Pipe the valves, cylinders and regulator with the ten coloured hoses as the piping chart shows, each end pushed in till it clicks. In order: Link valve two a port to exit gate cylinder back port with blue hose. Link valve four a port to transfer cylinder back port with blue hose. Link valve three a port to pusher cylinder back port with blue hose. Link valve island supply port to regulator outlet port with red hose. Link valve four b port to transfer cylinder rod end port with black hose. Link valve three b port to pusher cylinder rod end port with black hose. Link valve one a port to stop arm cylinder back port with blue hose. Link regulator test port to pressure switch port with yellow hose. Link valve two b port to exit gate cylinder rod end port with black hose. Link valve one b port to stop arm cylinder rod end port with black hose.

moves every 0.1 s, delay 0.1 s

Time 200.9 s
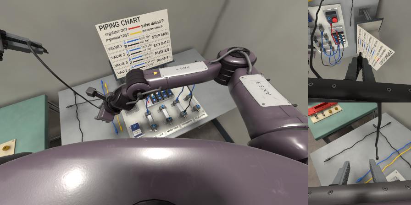C562 R436619299429570506509501600043e559560313 L405562334550572548463468587011e370547236 E500562

hold
hold
hold
hold
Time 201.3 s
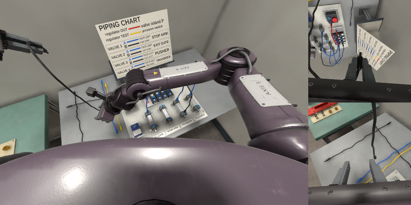C562 R436619299429570506509501600043e559560313 L405562334550572548463468587011e370547236 E500562

hold
hold
hold
hold
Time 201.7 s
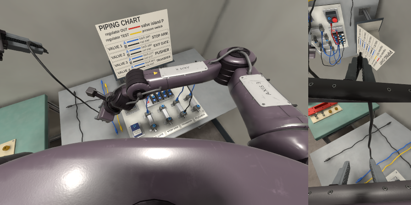C562 R436619299429570506509501600043e559560313 L405562334550572548463468587011e370547236 E500562

hold
hold
hold
hold
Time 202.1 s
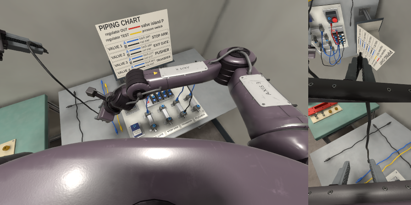C562 R436619299429570506509501600043e559560313 L405562334550572548463468587011e370547236 E500562

hold
hold
hold
hold
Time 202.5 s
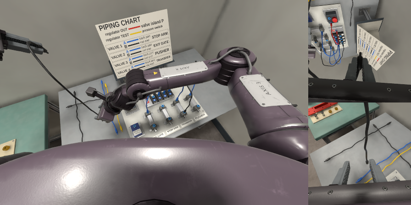C562 R436619299429570506509501600043e559560313 L405562334550572548463468587011e370547236 E500562

hold
hold
hold
hold
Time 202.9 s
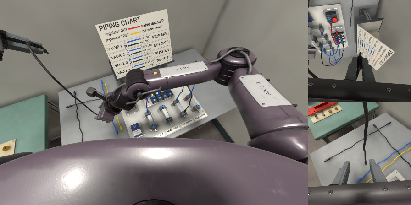C562 R436619299429570506509501600043e559560313 L405562334550572548463468587011e370547236 E500562

hold
hold
hold
hold
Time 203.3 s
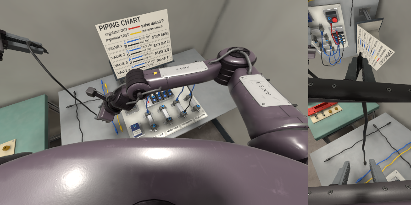C562 R436619299429570506509501600043e559560313 L405562334550572548463468587011e370547236 E500562

hold
hold
hold
hold
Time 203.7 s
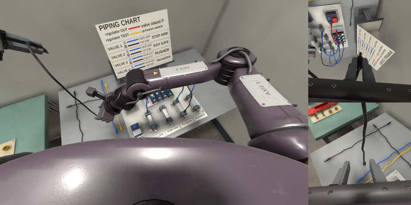C562 R436619299429570506509501600043e559560313 L405562334550572548463468587011e370547236 E500562

hold
hold
hold
R500510500501502500500
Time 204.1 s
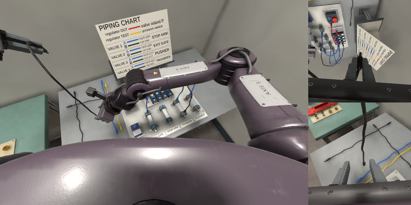C562 R436619299429570506509501600043e559560313 L405562334550572548463468587011e370547236 E500562

R498521501501504500500
R495532502501506501500
R494540502501508501500
R494545502501509500500
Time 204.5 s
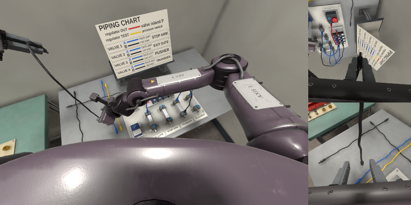C562 R434630301429570512516500599043e557565312 L405562334550572548463468587011e370547236 E500562

R494545503501509500500
R494544502502508500500
R495542502502508500500
R497532502501506501500
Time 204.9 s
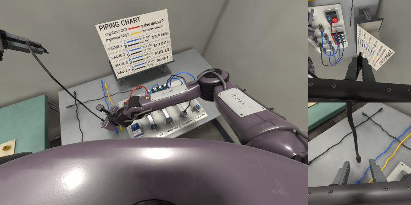C562 R431649302432570522529498596043e551576308 L405562334550572548463468587011e370547236 E500562

R498521501501504501500
R500510500
R501502499500501500500
hold
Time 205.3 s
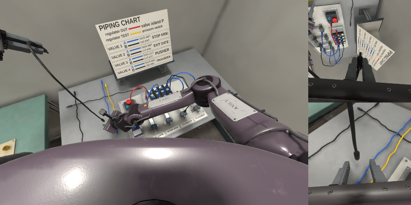C562 R430658303433569526534497594043e547582305 L405562334550572548463468587011e370547236 E500562

R501499499
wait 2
R502499499
R503499498
hold
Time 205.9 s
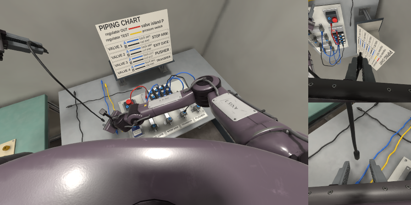C562 R430658303433569526534497594043e547582305 L405562334550572548463468587011e370547236 E500562

hold
hold
hold
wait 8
R493498501500500500494
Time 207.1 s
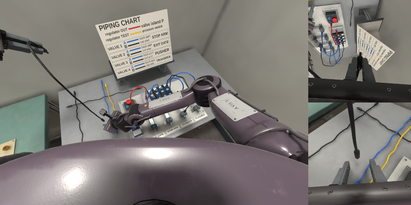C562 R430658303433569526534497594043e548582305 L405562334550572548463468587011e370547236 E500562

R485497503500500500489
R483497503
R486497502
R492497500
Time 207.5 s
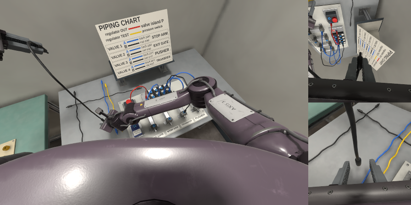C562 R425657304433569526534497594038e543582304 L405562334550572548463468587011e370547236 E500562

hold
hold
R502499499500500500468
hold
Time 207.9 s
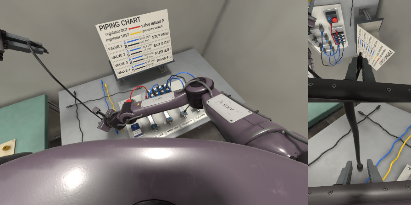C562 R423656304433569526534497594032e541582304 L405562334550572548463468587011e370547236 E500562

hold
hold
hold
hold
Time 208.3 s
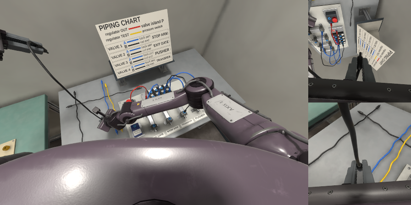C562 R423656304433570526534497594011e541582304 L405562334550572548463468587011e370547236 E500562

hold
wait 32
R513498497 L510506501499501500500
R527497495 L520513504498502500500
R541497494500500501500 L529518507498503500500
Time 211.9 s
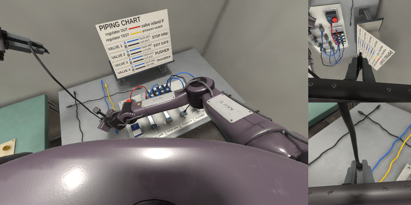C562 R425656304433570526534497594011e543582304 L406563335550573547464468588011e370547236 E500562

R549496492 L533521509498504499500
R553496491 L535524509497504499500
R552496491 L535525509497504500500
R551496490 L536526509497504500500
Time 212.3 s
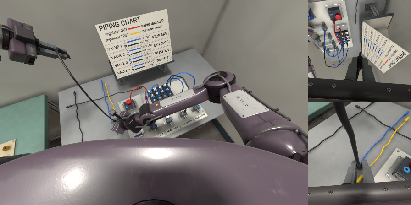C562 R444655301433569526534498594011e560578307 L419573339553574541468472591011e370546241 E500562

R551496490 L536526509497504499500
R552496490499500500500 L536526509497505499500
R553496490499500501500e550490485 L536525510497505500500
R553496491e560499472 L537525510497504500500
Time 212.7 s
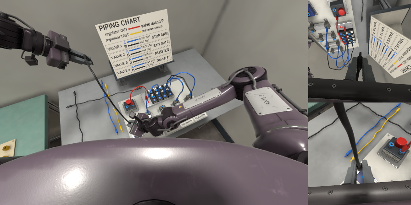C562 R467653297433569526534498594011e580572306 L434585344556575534474477594011e371546250 E500562

R553497490e562506459 L537525510497504500500
R553497490e560500453 L536525509497504499500
R552496491e555492449 L535526509498504499500
R552496493e549486445 L535526509498504500500
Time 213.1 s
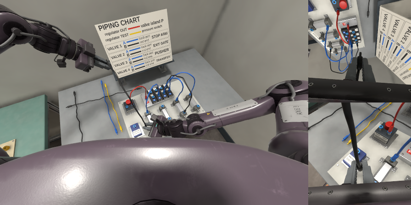C562 R490651293432569525534499594011e606572290 L450596349559577526481483597011e374547264 E500562

R552497496499500500500e542480444 L535525509497505500500
R553499502e532475449 L535525510497505500500
R552499510e523473457 L535526511497504500500
R550500515e517475463 L535527510497504499500
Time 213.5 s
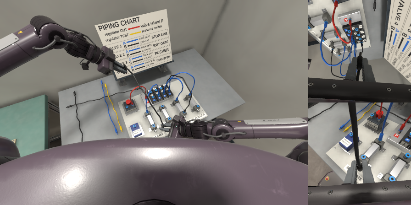C562 R512650293432569525534500594011e625564266 L465608354561577518488487598011e381550279 E500562

R549500519 L535525510497504499500
R548500521 L535525509497504500500
R548500522 L535525509498504500500e532508530
R548500522 L534525509498504499500e533508527
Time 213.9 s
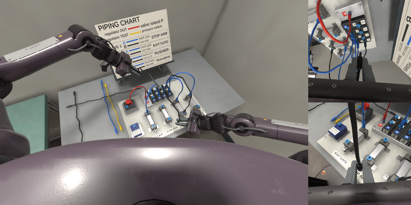C562 R531650299432569525534500594011e630554250 L478618358562578511493492599011e392554292 E500562

R547499523 L534525510497504499500
R543497527500500500500 L534526510497504500500
R540494532 L534526510497504500500
R535491536 L532527509497504499500
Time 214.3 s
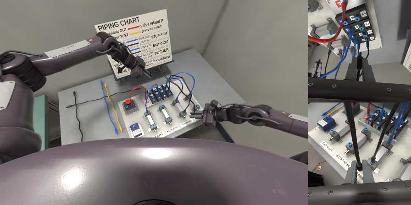C562 R554650312432569525534500594011e631552244 L496632364563578502501497600011e408559303 E500562

R530491539500500500500 L530527509498504499500
R526497539 L525528507499503500500
R523505536 L519527505499502500500
R513517522 L510527501
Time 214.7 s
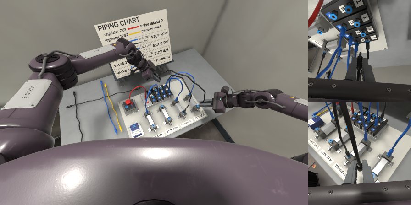C562 R569647328431569524534500594011e630552250 L509644368564577495507501600011e427564309 E500562

R503525506 L503524500
R498524498 L499520498500500500500
R498519497 L498515498
R499511498e496502511 L499508497
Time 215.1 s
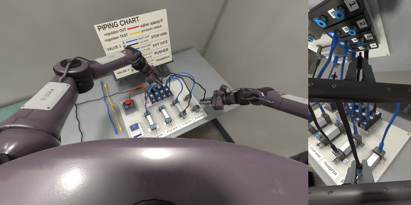C562 R572657334431569524534500594011e628556258 L512655369563577493508502600011e436569309 E500562

L499502498
hold
L498499498
hold
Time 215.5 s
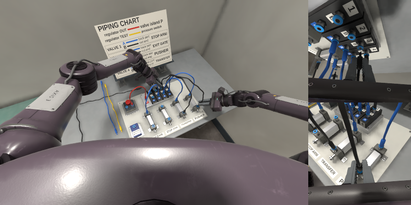C562 R572660334432569525534500594011e627557261 L512658369563577493508502600011e439571309 E500562

hold
R498498499 L498499498
R497498499 L496498497
hold
hold
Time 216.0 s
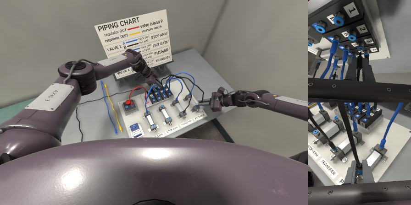C562 R572660334432569525534500594011e627557261 L511658369563577493508502600011e438571309 E500562

hold
hold
R499503498 L499503498
R499506498 L499507498
R499506498 L499508497
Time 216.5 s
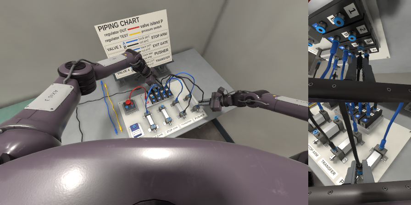C562 R571661334432569525534500594011e627557261 L511659369563577493508502600011e438571309 E500562

R500505499 L499506497
R499505499 L499505498
R499505499 L499505498
R500504499 L499504498
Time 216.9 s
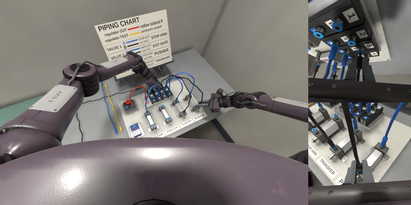C562 R572663334431568525534500594011e627558262 L511662369564577493508502600011e440573309 E500562

hold
hold
L499506498
L499506498
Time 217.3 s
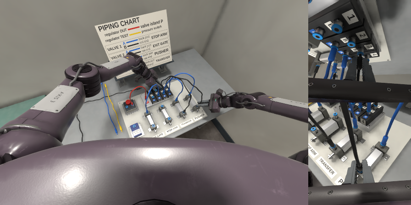C562 R572664334431568525534500594011e626559263 L511662369564577493508502600011e441573309 E500562

L499508498
R499501499 L499510498e507505499
R499503499 L499512498
R499506499 L499513498
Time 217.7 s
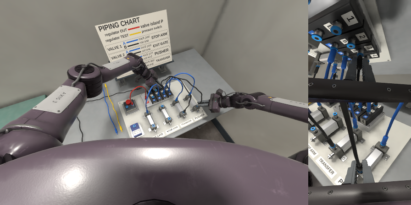C562 R572664335432568525534500594011e627559264 L512663370564576493509502600011e443573309 E500562

R499508499
R499510499
R500511499 L500505498
R500511499 L500501498
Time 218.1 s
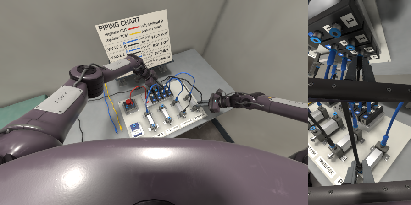C562 R572665336431568526534499594011e626560265 L512664370565576493509502600011e444574310 E500562

L500500498
R500508499
R500504499
R500501499
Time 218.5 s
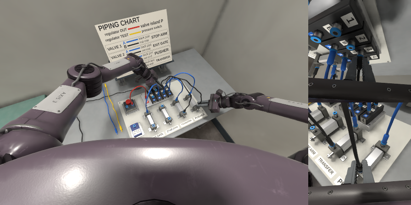C562 R572665335431568525534500594011e626560265 L512663370564577494508502600011e443573309 E500562

R499500499
L499500498
hold
hold
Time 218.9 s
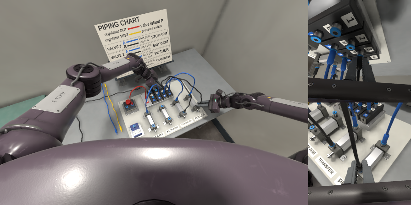C562 R572665334431569525534500594011e626559263 L512663369564577493508502600011e442573309 E500562

R499498499 L499499498
R500497499 L499497498
hold
hold
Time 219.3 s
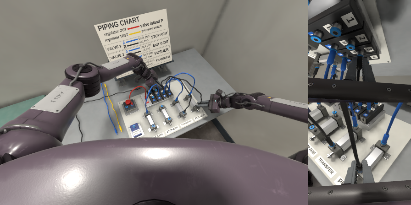C562 R571665334432569524534500594011e626559262 L511663368563577493508502600011e441573308 E500562

R500498499 L499498498
hold
L499499498
R500499499
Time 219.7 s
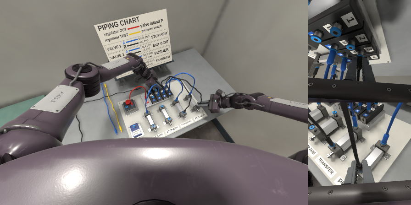C562 R571665334432569525534500594011e626559263 L511663368563577493508502600011e441573308 E500562

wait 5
L500499498
hold
hold
R500499499500500500513 L500499498501500500513
hold
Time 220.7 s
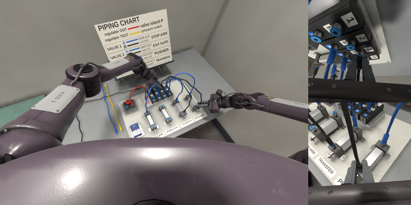C562 R572665334431569525534500594011e626559263 L512663369563577493508502600011e442573308 E500562

hold
hold
hold
hold
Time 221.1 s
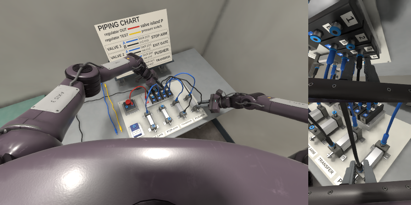C562 R572665334431568525534500594016e626559263 L512663369563577493508502600022e442573308 E500562

R502494497 L493494498
R510486494 L486485499
R517476489 L478474500
R521469482500498500500 L471466500
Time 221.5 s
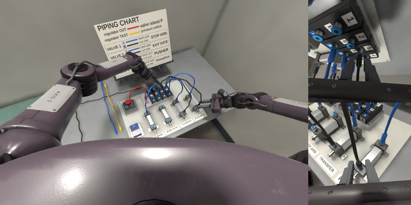C562 R574662333431569525534500594024e627557260 L509661369563577494508501600024e437571308 E500562

R511469476500496500503 L466461501
R490476471500493500500 L464460500500501500500
R472484467500491500500 L460465499501502503504
R462489467500490500500 L455474496504504506500
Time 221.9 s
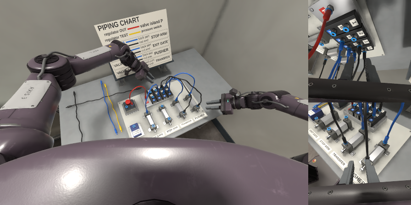C562 R578650324430569521529500596024e630552248 L496645370563577494508501600024e421563308 E500562

R458492467500490499500 L452484493507507509506
R457493467500490500500 L452494490508508512500
R458493467499490500500 L454500488509508513503
R459493468499490500500 L455501488509508513500e480481489
